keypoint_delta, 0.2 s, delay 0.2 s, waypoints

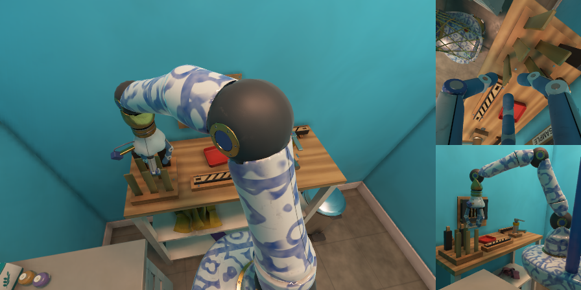R -190 516 385, 0 100 0, -17 0 98, 33, tips 0 -26 147, 20 12 147, -20 12 147. Base. Camera 708, 0 74 67, 100 0 0

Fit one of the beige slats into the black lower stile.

R503510504499500511503500488t500501501i499499500m501500500 B500500500
